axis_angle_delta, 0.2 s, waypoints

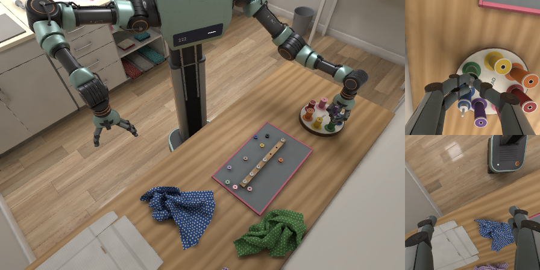R 413 -457 271, 0 0 -100, 0 100 0, 126, tips 0 -75 146, 12 74 147, -12 74 147. L 552 524 98, 1 1 -100, -87 -50 -1, 4, tips 0 10 145, 12 -12 146, -12 -11 146. Base. Camera 1097 -335 1056, -57 19 -80, 36 93 -3

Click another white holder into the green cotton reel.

right position: 0.2 0.1 0.0; rotation: -0.94 0.35 0.00 0.1
left position: 0.1 0.0 0.8; rotation: -0.65 0.75 -0.12 0.3; gripper: 0.7; thumb: 0.0 0.2 0.0; index: 0.0 -0.2 0.0; middle: 0.0 -0.2 0.0
base: 0.0 0.0 0.0
